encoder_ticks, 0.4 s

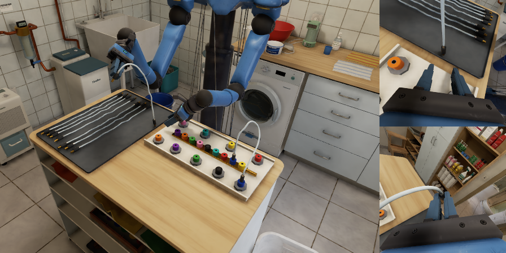R joints 24 32 124 30 -89 122, 643 -344 333, 93 13 -34, 34 -67 67, 12. L joints -26 27 88 42 -94 121, 512 -162 53, -8 -70 -71, -99 11 0, 44. Torso joints 626. Base. Camera 1554 90 820, -79 -12 -60, -18 98 5
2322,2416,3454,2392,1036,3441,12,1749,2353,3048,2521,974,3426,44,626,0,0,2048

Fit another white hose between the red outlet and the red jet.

2322,2416,3452,2392,1037,3440,0,1738,2371,3013,2518,975,3439,44,626,0,0,2048
